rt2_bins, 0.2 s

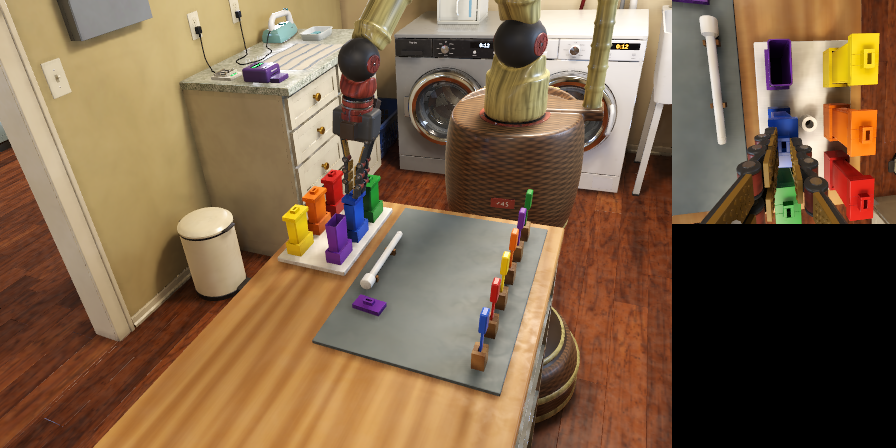R 505 -293 143, 4 -11 -99, -10 -99 10, 12. Base. Camera 1490 108 708, -77 -36 -53, -36 93 -10

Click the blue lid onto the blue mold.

0 129 126 127 128 128 128 255 128 128 128
